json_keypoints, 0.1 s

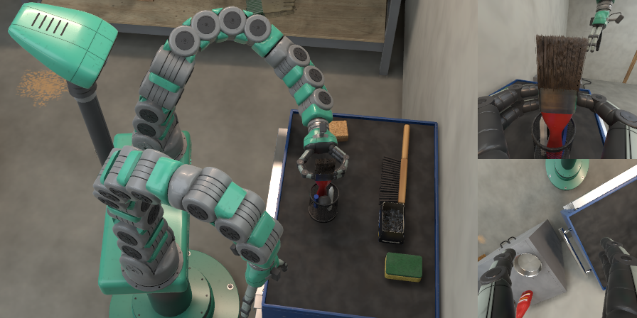R 376 -461 1185, 0 0 -100, 59 81 0, 126, tips 0 -75 146, 12 74 147, -12 74 147. L 555 -118 1126, 2 -100 -7, -100 -2 1, 45, tips 0 32 130, 12 -30 131, -12 -30 131. Camera 387 -1143 2661, -3 58 -81, 100 -2 -5
{"right": {"points": [376.2, -461.1, 1304.9, 333.4, -520.5, 1184.9, 419.4, -402.4, 1184.8], "thumb": [0.0, -74.9, 145.6], "index": [11.5, 73.6, 146.7], "middle": [-11.5, 73.7, 146.7]}, "left": {"points": [552.5, 1.3, 1134.9, 522.2, -118.9, 1126.2, 587.1, -117.7, 1125.7], "thumb": [0.0, 31.9, 129.7], "index": [11.5, -30.0, 130.6], "middle": [-11.5, -30.1, 130.6]}}

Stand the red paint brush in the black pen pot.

{"right": {"points": [376.1, -461.2, 1304.9, 333.3, -520.6, 1185.0, 419.3, -402.4, 1184.8]}, "left": {"points": [553.3, 2.5, 1123.3, 530.5, -117.6, 1114.1, 580.5, -116.6, 1113.7], "thumb": [0.0, 24.9, 127.7], "index": [11.5, -24.0, 129.6], "middle": [-11.5, -24.1, 129.6]}}
